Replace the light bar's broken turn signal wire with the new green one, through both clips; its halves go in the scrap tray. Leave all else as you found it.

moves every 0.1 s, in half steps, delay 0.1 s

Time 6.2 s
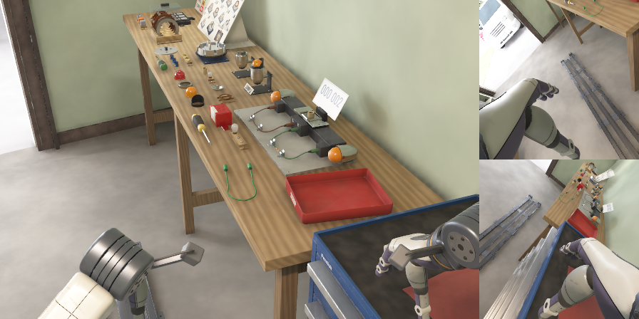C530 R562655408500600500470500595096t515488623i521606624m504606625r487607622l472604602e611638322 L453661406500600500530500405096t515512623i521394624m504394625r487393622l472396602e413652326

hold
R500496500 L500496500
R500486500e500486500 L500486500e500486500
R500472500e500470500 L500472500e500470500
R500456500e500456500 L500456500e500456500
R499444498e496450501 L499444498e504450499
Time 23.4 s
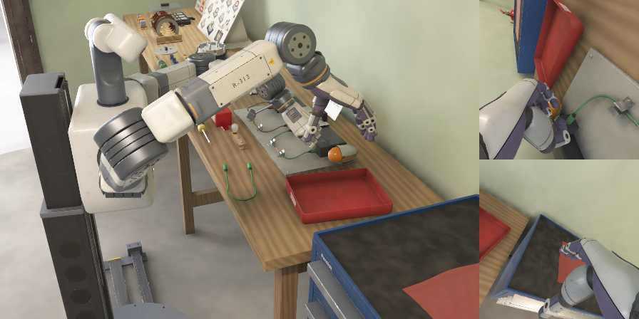C530 R544620481500600500599500516096t515488623i521606624m504606625r487607622l472604602e452603444 L552697611553582522469494595010t517471607i518435608m506457574r490460566l479461560e466660684

L509510505494500518500
L512514507493498524500
L516516509490498529500
L516520509488498532500
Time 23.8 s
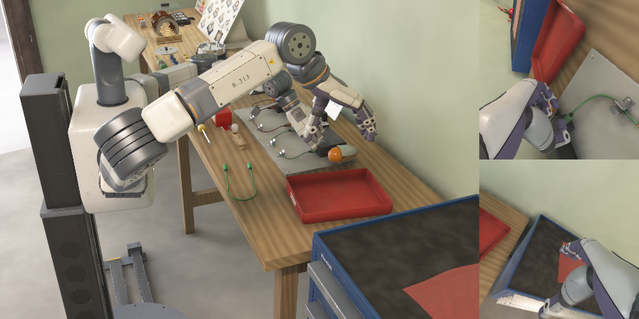C530 R544620481500600500599500516096t515488623i521606624m504606625r487607622l472604602e452603444 L553699612542589519469495595010t517471607i518435608m506457574r490460566l479461560e468661682

L514522508490500529500
L512524507493498524500
L511524504495498516500
L508524502497500510500
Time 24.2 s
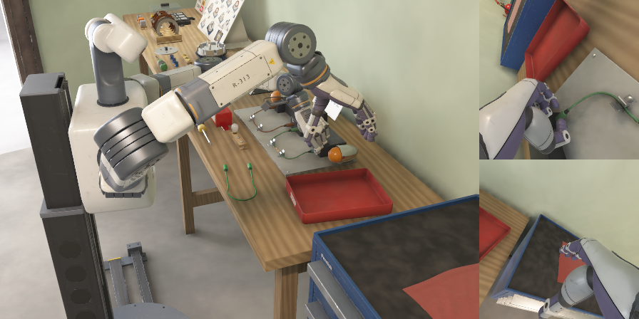C530 R544620481500600500599500516096t515488623i521606624m504606625r487607622l472604602e452603444 L555704614525596514469495595010t517471607i518435608m506457574r490460566l479461560e472662679

L503516502
hold
hold
hold
Lt500495500i500505500
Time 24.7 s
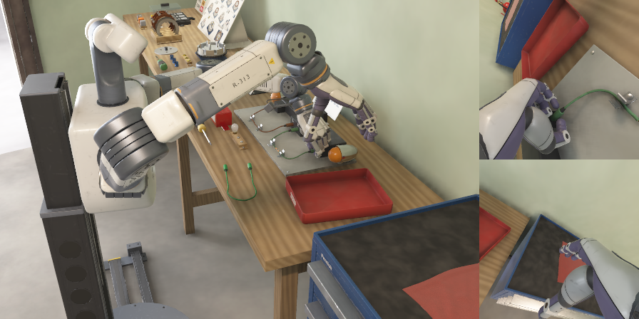C530 R544620481500600500599500516096t515488623i521606624m504606625r487607622l472604602e452603444 L556706614523597513469495595010t517471607i518435608m506457574r490460566l479461560e473664677

hold
Li500505500
Li501505500
Lt500499500i500505500
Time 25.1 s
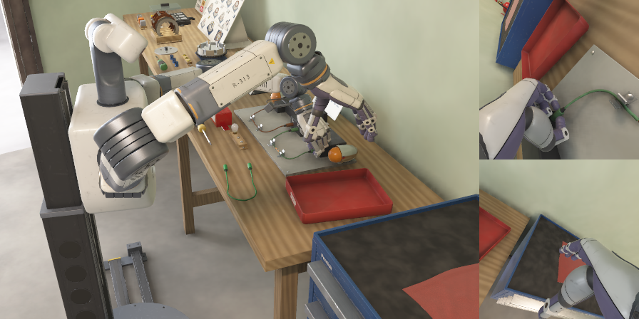C530 R544620481500600500599500516096t515488623i521606624m504606625r487607622l472604602e452603444 L556706614523597513469495595003t517467607i518440608m506457574r490460566l479461560e473664677

Lt500498500i500501500
Lt501497498i501505497r500500499l500500499
Lt502488492i503513491m500500497r500500497l500500498
Lt503480486i505521485l501500497
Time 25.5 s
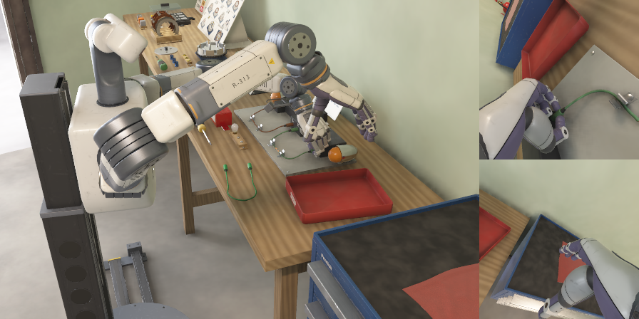C530 R544620481500600500599500516096t515488623i521606624m504606625r487607622l472604602e452604444 L556706614523597513469495595002t517466607i518442608m506457574r490460566l479461560e473664677

Lt503478485i505522484m500500497r500500497
Lt503477485i505523483m500500497r500500497l501499497
L500498500m500500497r500500497
Li505523483m500500497r500500497l500500498
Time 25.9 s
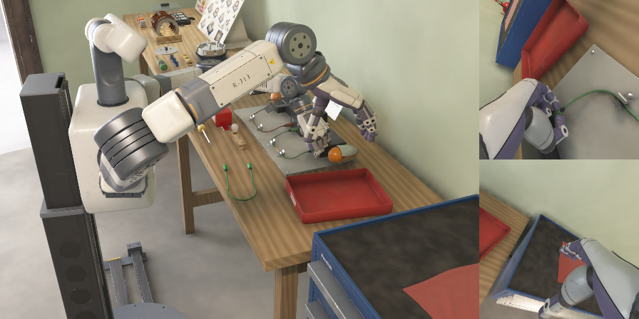C530 R545620481500600500599500516096t515488623i521606624m504606625r487607622l472604602e452604444 L556707614523597513469495595000t518464605i519443608m506457570r490460562l479460556e473664677

Lm500500497r500500497l500500498
hold
Li505523482m500500497r500499497l500499498
hold
hold
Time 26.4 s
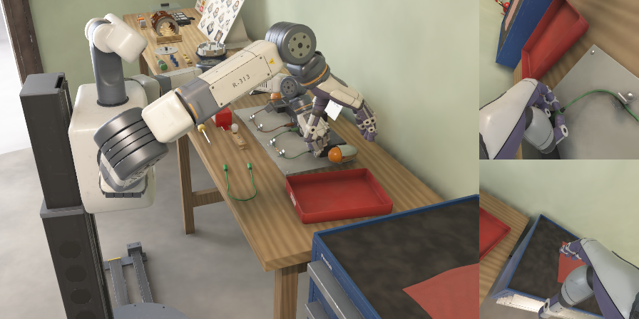C530 R544620481500600500599500516096t515488623i521606624m504606625r487607622l472604602e452603444 L556707614523597513469495595000t518464605i519444608m507456565r490459558l479460553e473664677

Lm500499498r499499499l500499499
L501496498
hold
Lm500499499r500498499l500499499
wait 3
L498496499
